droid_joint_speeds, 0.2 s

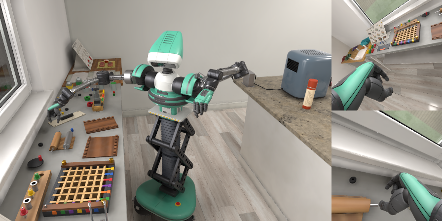R joints 81 71 -80 77 -128 71 -95, 561 -560 114, 18 7 -98, 36 -93 0, 22, tips 15 21 124, 15 72 125, 6 43 74, -10 40 66, -21 39 60. L joints 54 131 -31 124 126 -61 -1, 319 396 327, 0 1 -100, -99 16 0, 10, tips 15 -29 124, 15 -64 125, 7 -44 74, -10 -40 66, -22 -39 60. Torso joints 341. Base. Camera 1447 928 962, -75 -49 -44, -55 84 -1

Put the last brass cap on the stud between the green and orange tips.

[0.00, -0.02, 0.00, -0.03, 0.01, -0.01, -0.01, 0.77, 0.000, 0.000, 0.000, 0.000, 0.000, 0.000, 0.000, 0.000, 0.000, 0.000, 0.000, 0.000, 0.000, 0.000, 0.000, -0.03, -0.01, 0.03, 0.00, -0.01, 0.00, 0.02, 0.90, 0.000, 0.000, 0.000, 0.000, 0.000, 0.000, 0.000, 0.000, 0.000, 0.000, 0.000, 0.000, 0.000, 0.000, 0.000, 0.000, -0.094, -0.160, -0.18]
